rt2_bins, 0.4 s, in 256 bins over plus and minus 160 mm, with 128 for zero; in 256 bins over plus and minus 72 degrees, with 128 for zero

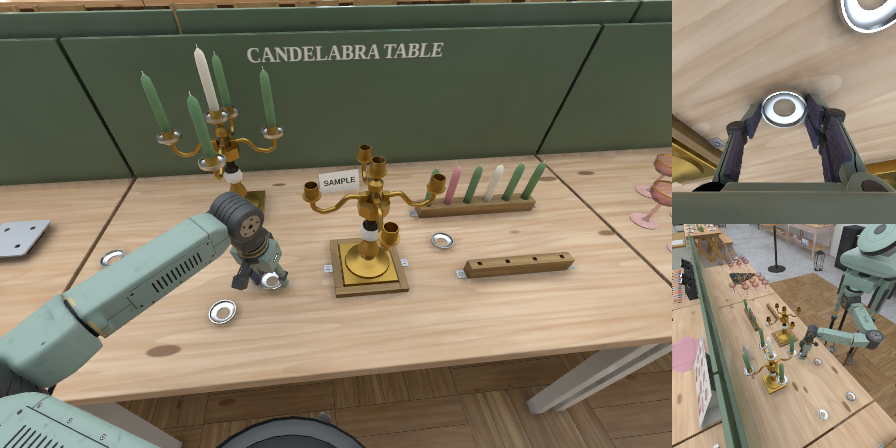R 689 -40 752, 15 -12 -98, 63 78 0, 56. Base. Camera 232 -30 1353, 67 -26 -70, -36 -93 0

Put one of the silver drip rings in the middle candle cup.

0 128 128 153 128 128 128 146 128 128 128
